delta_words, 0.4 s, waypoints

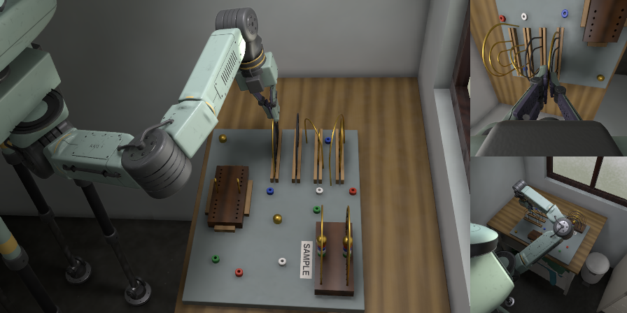R -8 951 1005, 24 97 -3, -97 24 10, 2. Base. Camera 1126, -7 74 67, 100 10 0

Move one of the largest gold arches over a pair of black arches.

R down 7 tipaway 0 open 19
